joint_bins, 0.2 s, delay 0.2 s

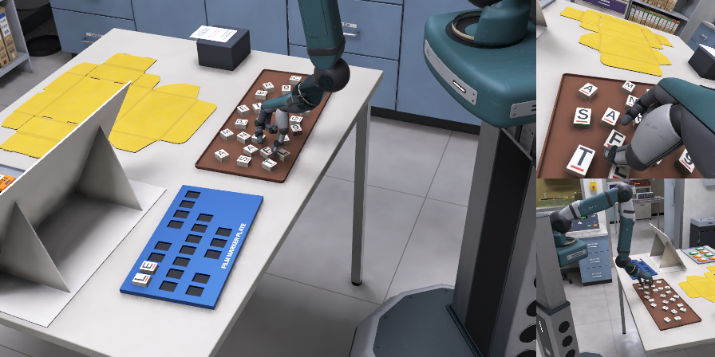R joints 38 65 126 -53 34, 424 -240 38, 33 16 -93, 44 -90 0, 21, tips 15 22 124, 15 72 125, 7 43 74. Torso joints 788. Base. Camera 689 1049 937, -16 -78 -61, -97 23 -5

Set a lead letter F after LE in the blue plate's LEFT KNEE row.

127 131 126 127 128 32 128 128 128 128 130 128 128 128 128 128 128 128 128
